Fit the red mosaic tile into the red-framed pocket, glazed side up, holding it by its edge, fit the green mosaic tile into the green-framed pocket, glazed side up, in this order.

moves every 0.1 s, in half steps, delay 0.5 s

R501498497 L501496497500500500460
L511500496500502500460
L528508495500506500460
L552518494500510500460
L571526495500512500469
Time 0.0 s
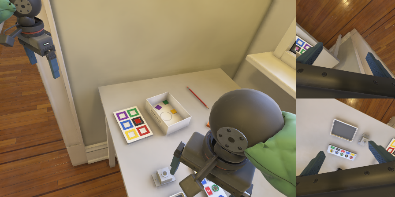C544 R539601291500600500417500556110e625561199 L425603385500600500417500556110e318565319

L588532493500514500500
L598536491502518499500
L600536492502518499500e584514548
L602538491500518500500
L602536491500518500500
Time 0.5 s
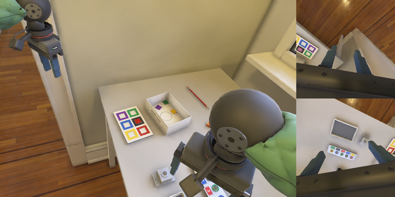C544 R539601291500600500417500556110e625561199 L433606384500600500420500561035e322566322

L600536492502518499500
L602538491502518499500
L602538491502518499500
L602538491502520499500e598520530
L602538491502518499500e601518526
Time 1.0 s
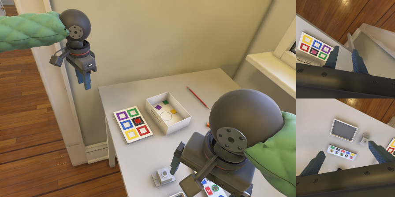C544 R539601291500600500417500556110e624562199 L459617383500600499431500573034e340570333

R499496496 L598540491500518500500
L592548493500518500500
L575556494502516499500
L552564494
L526558496
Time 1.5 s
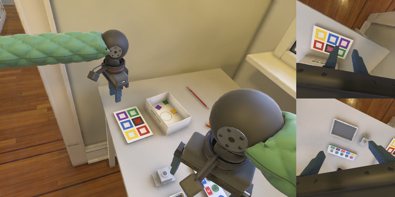C544 R539601291500600500417500556110e624561199 L486629382500600500445500584034e363576342

L509546496e526520500
L501524497e520512501
L501506497
L501498497499502498500
hold
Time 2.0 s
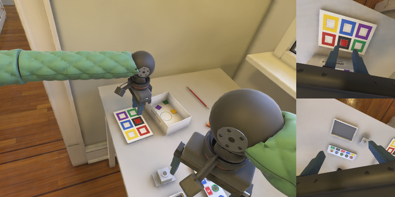C544 R539601291500600500417500556110e624561200 L506644380499600500455500589034e383582345

L499498498500500500500
hold
R501498497
hold
L501494497
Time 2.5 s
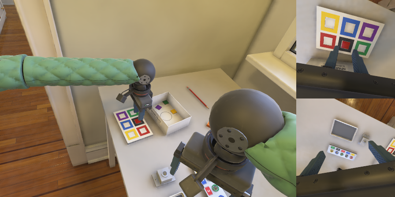C544 R539601290500600500417500556110e624561199 L507649380500600500456500590034e385585345

L500492496
hold
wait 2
L501512497
L503530497
L501532497
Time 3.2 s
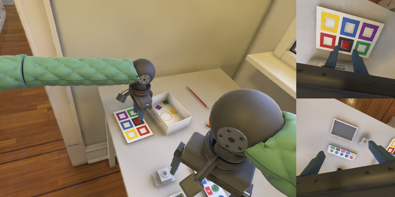C544 R539601291500600500417500556110e624561199 L507649380500600500456500590034e385585345

L501524497
L501518497
L500514496
L499506496
hold
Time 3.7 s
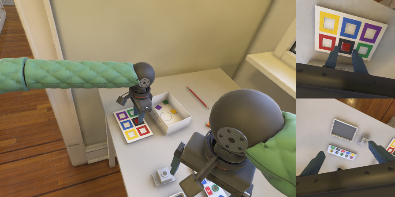C544 R539601290500600500417500556110e624561199 L507654380500600500456500590034e385586345

L501498497
hold
hold
hold
L499496498500500500481
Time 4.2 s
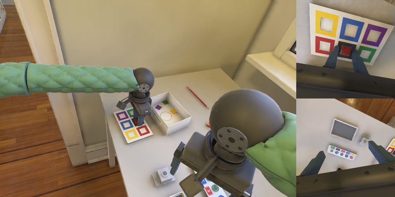C544 R539601291500600500417500556110e624561199 L507658380500600500456500590034e385589344

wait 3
L501490497
L501482497
L503476492500500500490
L507474484
L514478471e523494504
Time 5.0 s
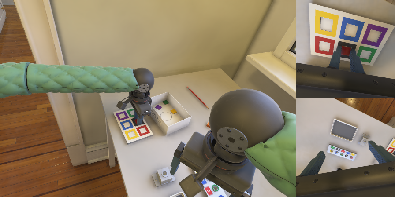C544 R539601291500600500417500556110e624561199 L507658380500600500456500590022e386589344

L524486454
L527496448
L520504458
L512508476
L504510488
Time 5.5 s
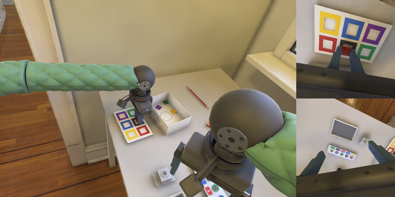C544 R539601291500600500417500556110e624561199 L508654379500600500456500590022e386588345

L500510496
L499508498
L501504497
hold
hold
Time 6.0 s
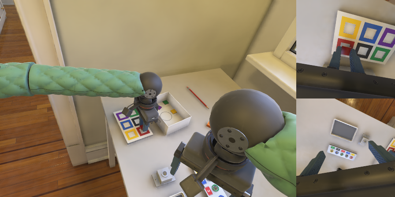C544 R539601291500600500417500556110e624561200 L513654369500600500456500590022e388588345

hold
L499498496500500494500
L499498496499500487500
L497498499499500486500
L499496498499500487500
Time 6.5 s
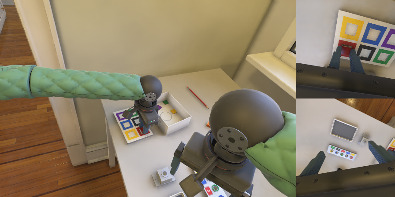C544 R539601290500600500417500556110e624561199 L513657368500600500456500590022e389589345

L499498498499500492500
hold
hold
L499498498501500502500
L497498497500500506500
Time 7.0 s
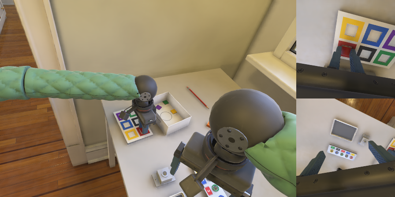C544 R539601290500600500417500556110e624561199 L513657368508600499456505590022e385591344

L499498496503500512500
L501498497503500514500
L501498497503500514500
L499498498501500508500
hold
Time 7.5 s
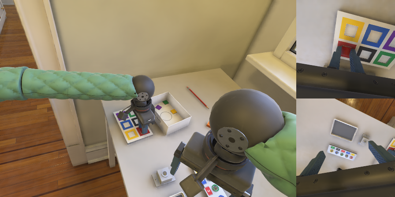C544 R539601291500600500417500556110e624561199 L512658368510600499456505590022e383592344

hold
hold
L499498498500500500510
L501498497500500500508
hold
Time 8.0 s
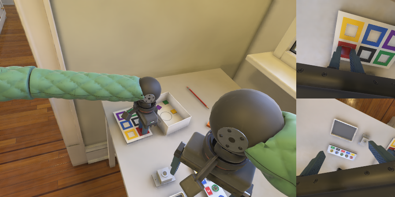C544 R539601291500600500417500556110e624561200 L512658368500600500456500590022e388590344

hold
L500490500
L501478502e514492503
L506462509503500501470e524484506
L515454522503498501500e535486506
L528444536503498501500e548482507
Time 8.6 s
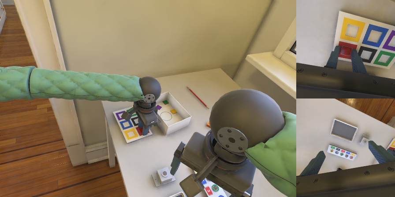C544 R539601290500600500417500556110e624561199 L512658368500600500456500590030e388590344

L536434552503498503500e563478507
L544440566505496502500e576476506
L548460576508496503500
L551478583508496503500
L554496586508494503500
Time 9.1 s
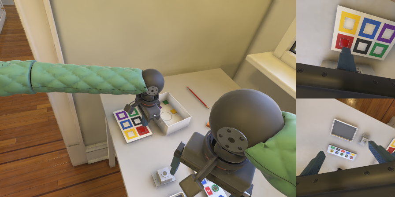C544 R539601290500600500417500556110e624561199 L514650372500600501455499589000e390587345

L552504582508494503500e608500489
L549504575508496503500e608498485
R499496496 L539502564507498501500e597500485
L527502545507498501500
L515500526
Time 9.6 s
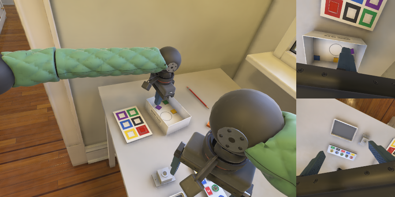C544 R539601291500600500417500556110e624561200 L527640393496600505452494588000e407580347

hold
hold
hold
hold
hold
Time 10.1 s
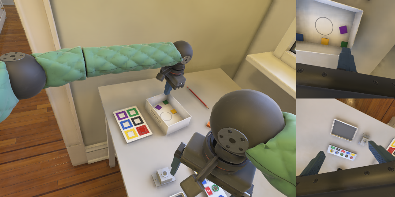C544 R539601290500600500417500556110e624561200 L538642410494599510450488586000e427579344

hold
hold
L497498499
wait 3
L500510496500502500500
L500526494500504500500
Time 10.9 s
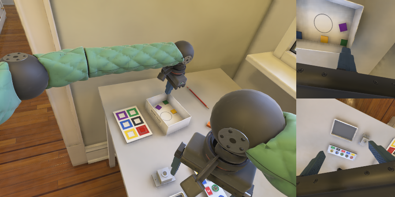C544 R539601290500600500417500556110e624561199 L538642410494599511450488586000e429579344

L500540496
L500544500
L501538502
L501528504
L502520506
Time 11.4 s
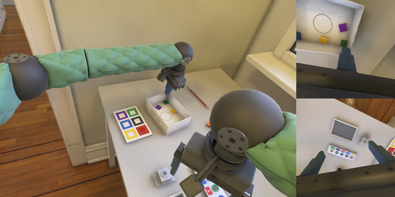C544 R539601290500600500417500556110e624561200 L538644410494599511451488586000e429579344

L502514506
L499510503
L498508501
L497508499
L499506498
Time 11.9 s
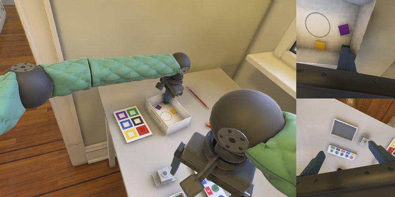C544 R539601290500600500417500556110e624561200 L539655411494599510451488586000e431585343

L503502492
L506500487500500500513e527502491
L506500487
L504500490500500500520
L502500488
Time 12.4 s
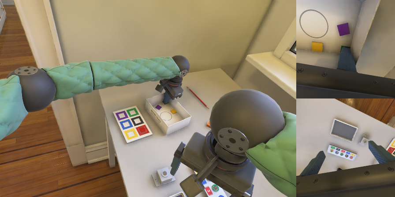C544 R539601290500600500417500556110e624561199 L539658412494599511451488586000e433587342

L502500488500500500509
hold
hold
hold
L499500496
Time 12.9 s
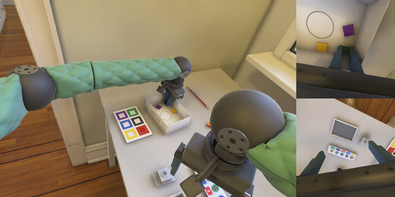C544 R539601290500600500417500556110e624561199 L540658410494599511451488586020e433586342

L498492494
L499486492497500499500
L501486487488500492500
L504492483480500488500
L502496488484500491500
hold
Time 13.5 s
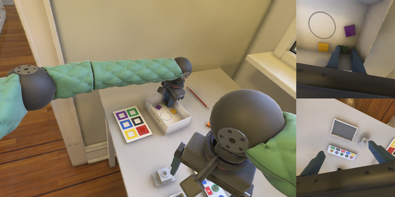C544 R539601290500600500417500556110e624561200 L541658409494599511451488586028e433586342

hold
L500496496
hold
L499496498
L497498499500500500503
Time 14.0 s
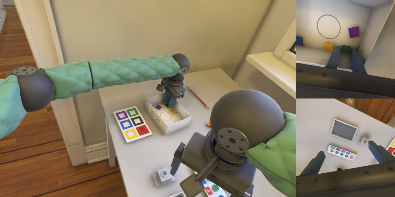C544 R539601290500600500417500556110e624561199 L541656407500600500451500587028e432588342

L497502499500496500500
L498506501502492499500
L500508500
L499506498
L499502498
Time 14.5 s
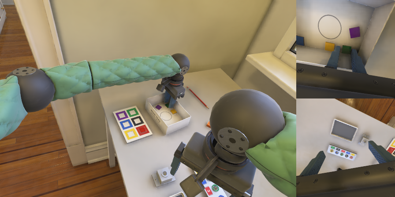C544 R539601290500600500417500556110e624561199 L542656406500600500451500587028e432588342

hold
hold
hold
hold
L499496498500500500483
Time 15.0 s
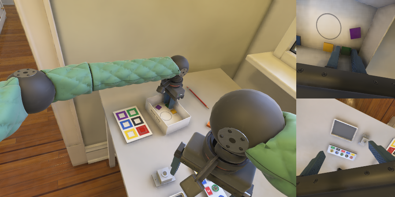C544 R539601290500600500417500556110e624561199 L541659407500600501448500585031e432589342

hold
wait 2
L497492497
L497482497
L499468498500500500490
L499456498
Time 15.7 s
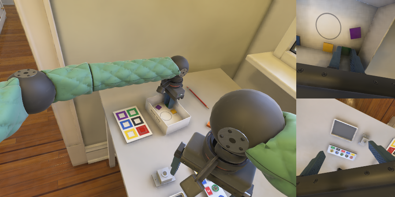C544 R539601290500600500417500556110e624561199 L542659407500600500448500585022e432589342

L497444497
L491432495e512472502
L473434487
L446450478499504498500
L421474469497506499500
L409490466498506501500
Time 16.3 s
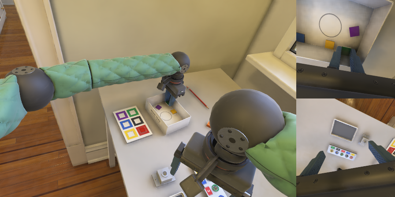C544 R539601290500600500417500556110e624561199 L541653407500600501448500585022e431587342

L401498462498506501500e407510505
L403500461498508501500e408506500
L405502463498508501500e415510497
L414512463498508501500e424512494
L435526472
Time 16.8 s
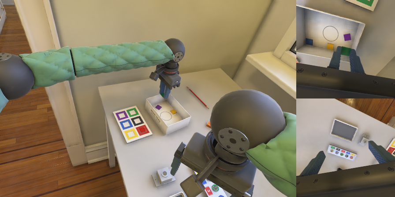C544 R539601290500600500417500556110e624561199 L531640403501600501450500586022e416581346

L461546483
L486556491
L496550495
L499536498
L501522497
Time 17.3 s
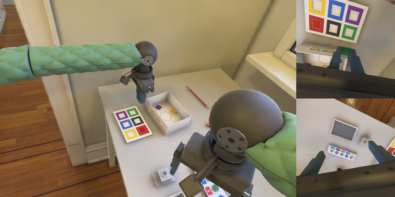C544 R539601290500600500417500556110e624561199 L506641393501600500456500590022e388582346

L501510497
L499508496
L499506498
hold
hold
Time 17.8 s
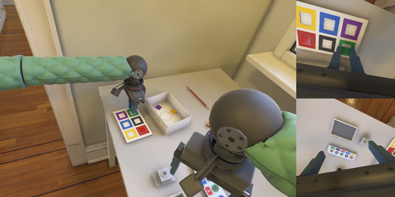C544 R539601291500600500417500556110e624561200 L501654392500600500456500590022e383587344

hold
hold
hold
L500494496
L503494497
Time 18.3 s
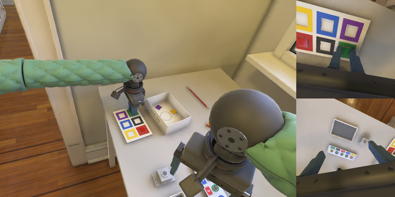C544 R539601290500600500417500556110e624561199 L501657392500600500456500590022e383589344

hold
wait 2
L499498498500500494500
L499498498499500486500
L500498500499500486500
L500496500499500487500
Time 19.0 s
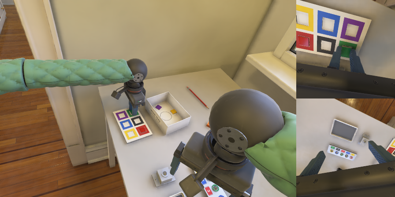C544 R539601290500600500417500556110e624561199 L501657392500600500456500590022e383589344

hold
L499500496
hold
hold
L497496499500500506500
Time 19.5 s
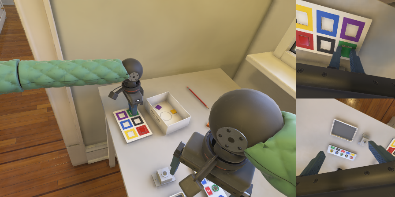C544 R539601290500600500417500556110e624561199 L501657392509600499456505590022e380590343

L497496499502500510500e531492507
L501498497503500514500
L499498498501500514500
L499498498
L499498498
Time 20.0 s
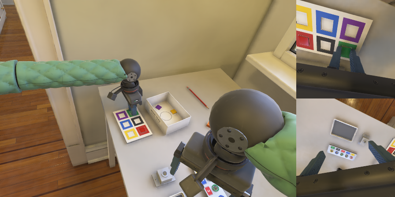C544 R539601290500600500417500556110e624561199 L501658392510599499456506590022e378591343

hold
hold
L501498497
hold
hold
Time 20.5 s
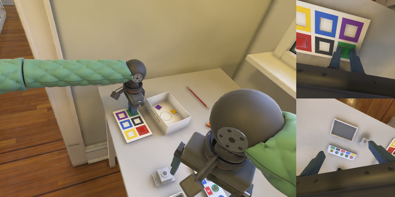C544 R539601291500600500417500556110e624561200 L500658392501600500456501590022e383588344

hold
L501496497500500500510
L501496497500500500508
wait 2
L499494496
L500480496
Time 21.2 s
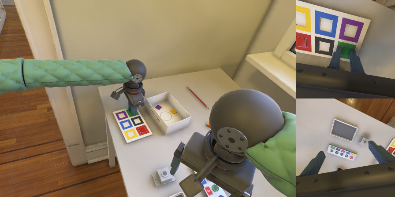C544 R539601290500600500417500556110e624561199 L500658392500600500456500590022e383588344

L500464494
L500450483
L501440470500500500540
L501430459500500500540
L500426452500500500540
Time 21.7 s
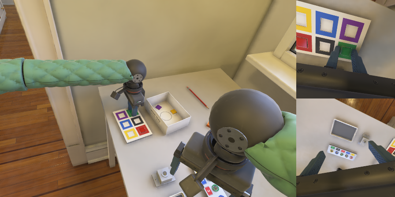C544 R539601291500600500417500556110e624561199 L500658392500600500456500590030e383588344

L501438459500500500540e506478504
L501456471501500502535
L500476485
hold
hold
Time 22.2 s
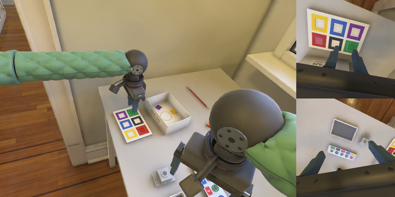C544 R539601290500600500417500556110e624561199 L500643385501600500456500590044e380584345

hold
hold
hold
hold
hold
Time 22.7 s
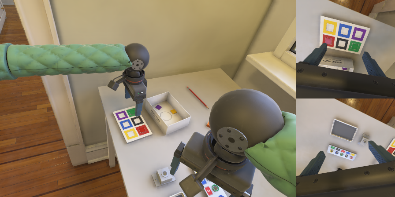C544 R539601291500600500417500556110e624561200 L500636380500600500456500590090e378580345

hold
hold
hold
hold
hold
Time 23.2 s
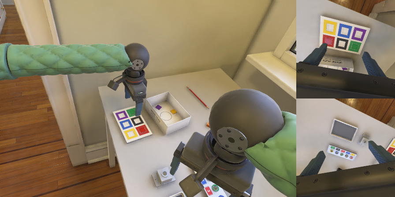C544 R539601290500600500417500556110e624561199 L500636380500600500456500590090e378580345

hold
hold
hold
hold
hold
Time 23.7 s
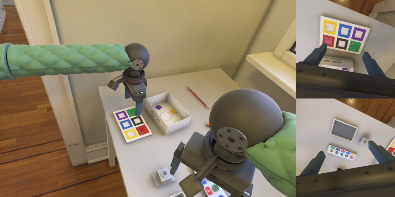C544 R539601291500600500417500556110e624561199 L500636380500600500456500590090e378580345

done
